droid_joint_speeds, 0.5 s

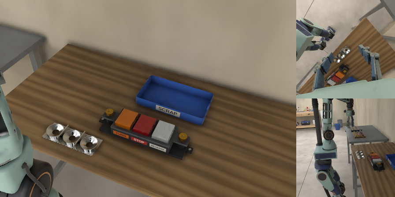R joints -7 1 42 107 0 72 82, 281 288 1176, 0 0 -100, 54 84 0, 92. Torso joints 397. Base. Camera -139 -317 1660, 69 25 -68, 38 -93 4

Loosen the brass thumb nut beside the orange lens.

[0.27, 0.12, -0.37, 0.19, -0.05, -0.29, 1.14, 0.72, 0.000, 0.000, 0.000, 0.000]
